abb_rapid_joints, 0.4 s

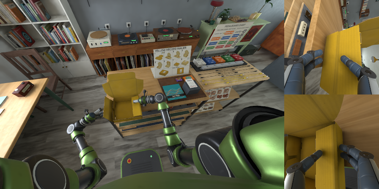R joints -3 -2 111 61 -79 92, 533 -53 64, 41 37 -83, 4 -92 -39, 43, tips 0 -32 145, 12 27 146, -12 29 146. L joints 35 -1 85 109 -99 74, 506 231 60, 54 -77 -33, 2 -39 92, 45, tips 0 32 145, 12 -31 146, -12 -31 147. Torso joints 638. Base. Head -10 54. Camera 105 -12 774, 58 -10 -81, -17 -99 0
T_ROB_R: MoveAbsJ [-3.1,-1.6,111.1,60.9,-79.0,91.6], vmax, fine, tool0;
T_ROB_R: g_MoveTo 42.7;
T_ROB_R: Set_thumb [0.0,-31.8,144.9];
T_ROB_R: Set_index [11.5,27.0,146.0];
T_ROB_R: Set_middle [-11.5,29.0,146.2];
T_ROB_L: MoveAbsJ [34.7,-1.0,84.9,109.1,-99.3,74.5], vmax, fine, tool0;
T_ROB_L: g_MoveTo 45.3;
T_ROB_L: Set_thumb [0.0,31.7,145.4];
T_ROB_L: Set_index [11.5,-30.7,146.5];
T_ROB_L: Set_middle [-11.5,-30.7,146.6];
Set_torso [637.8];
Set_base [0.0,0.0,0.0];
Set_head [-9.9,53.9];

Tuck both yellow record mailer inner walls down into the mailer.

T_ROB_R: MoveAbsJ [-3.1,-1.6,111.0,60.8,-79.0,91.6], vmax, fine, tool0;
T_ROB_R: g_MoveTo 26.0;
T_ROB_R: Set_thumb [0.0,-26.8,144.9];
T_ROB_R: Set_index [11.5,23.3,145.2];
T_ROB_R: Set_middle [-11.5,24.2,146.2];
T_ROB_L: MoveAbsJ [28.3,-2.3,87.6,111.2,-95.7,77.2], vmax, fine, tool0;
T_ROB_L: g_MoveTo 46.9;
T_ROB_L: Set_thumb [0.0,33.4,145.3];
T_ROB_L: Set_index [11.5,-30.8,146.4];
T_ROB_L: Set_middle [-11.5,-30.6,146.4];
